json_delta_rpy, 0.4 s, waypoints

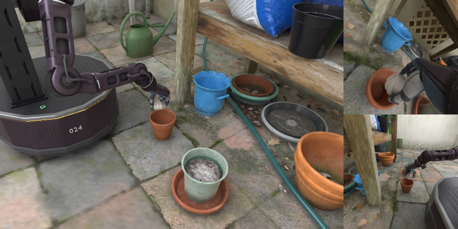R 345 -312 177, 1 -3 -100, 97 -23 1, 36, tips 13 2 105, 13 64 105, 5 38 53, -8 36 47, -18 35 43. Camera -112 -1025 789, 46 64 -62, 83 -56 4

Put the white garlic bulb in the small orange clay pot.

{"arm": {"position": {"x": 16.3, "y": -0.9, "z": -23.4}, "rotation": {"roll": -3.2, "pitch": 1.5, "yaw": 0.8}, "grip": 0.25, "thumb": {"thumb_x": 1.0, "thumb_y": 16.8, "thumb_z": -0.2}, "index": {"index_x": 1.9, "index_y": -15.8, "index_z": -3.1}, "middle": {"middle_x": 0.0, "middle_y": -1.4, "middle_z": 0.6}, "ring": {"ring_x": -0.1, "ring_y": -1.2, "ring_z": 1.1}, "little": {"little_x": 0.5, "little_y": -0.9, "little_z": -0.1}}}
